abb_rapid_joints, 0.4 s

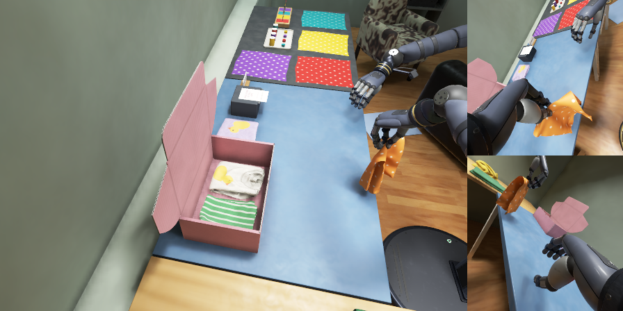R joints 51 83 -74 94 160 -40 -95, 499 -355 878, 27 38 -88, 51 72 47, 50, tips 15 14 124, 21 79 125, 4 79 125, -12 80 122, -27 82 109. L joints 98 27 -90 106 77 -65 41, 502 -18 998, -6 5 -100, -73 68 8, 0, tips 15 -38 126, 22 -53 126, 1 -51 126, -13 -47 122, -28 -49 109. Torso joints 651. Base. Camera 812 648 1588, 14 -66 -73, -98 -19 -1
T_ROB_R: MoveAbsJ [51.3,83.1,-73.8,93.9,160.2,-39.8,-94.8], vmax, fine, tool0;
T_ROB_R: g_MoveTo 49.7;
T_ROB_R: Set_thumb [15.0,14.4,124.3];
T_ROB_R: Set_index [20.8,79.3,125.1];
T_ROB_R: Set_middle [4.3,78.8,125.0];
T_ROB_R: Set_ring [-12.1,79.9,121.7];
T_ROB_R: Set_little [-27.3,82.0,109.3];
T_ROB_L: MoveAbsJ [97.8,26.6,-90.3,106.0,76.9,-65.4,40.9], vmax, fine, tool0;
T_ROB_L: g_MoveTo 0.0;
T_ROB_L: Set_thumb [14.5,-37.8,125.6];
T_ROB_L: Set_index [21.7,-52.5,126.3];
T_ROB_L: Set_middle [1.2,-51.3,126.3];
T_ROB_L: Set_ring [-12.9,-47.2,121.8];
T_ROB_L: Set_little [-27.8,-48.9,109.4];
Set_torso [650.6];
Set_base [0.0,0.0,0.0];

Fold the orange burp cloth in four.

T_ROB_R: g_MoveTo 50.0;
T_ROB_R: Set_thumb [14.8,14.9,124.3];
T_ROB_R: Set_index [20.8,79.5,125.1];
T_ROB_R: Set_middle [4.3,79.0,125.0];
T_ROB_R: Set_ring [-12.1,79.7,121.7];
T_ROB_R: Set_little [-27.4,82.7,108.9];
T_ROB_L: MoveAbsJ [99.9,27.9,-91.3,112.4,73.9,-73.6,59.3], vmax, fine, tool0;
T_ROB_L: Set_thumb [21.0,-81.6,101.6];
T_ROB_L: Set_index [18.2,-27.0,114.1];
T_ROB_L: Set_middle [4.6,-38.9,119.8];
T_ROB_L: Set_ring [-12.8,-47.4,121.7];
T_ROB_L: Set_little [-27.8,-49.6,109.4];
Set_base [-0.2,0.0,0.0];
